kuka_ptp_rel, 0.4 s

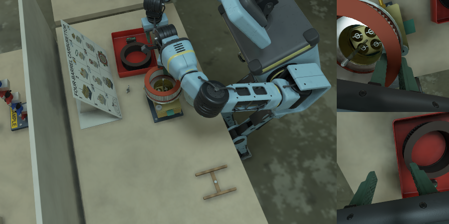R joints 131 59 -94 118 -82 92 -32, 448 -275 152, 0 1 -100, 100 1 0, 60. L joints 134 3 -92 87 105 -90 53, 457 -60 186, 0 0 -100, -50 -86 0, 20. Torso joints 375. Base. Camera 664 686 1236, -13 -46 -88, -96 28 -1

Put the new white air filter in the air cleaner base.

L: PTP_REL {A1 -0.36, A2 0.12, A3 -0.13, A4 0.43, A5 -0.46, A6 0.38, A7 0.26}
L: GRIP(0.0)
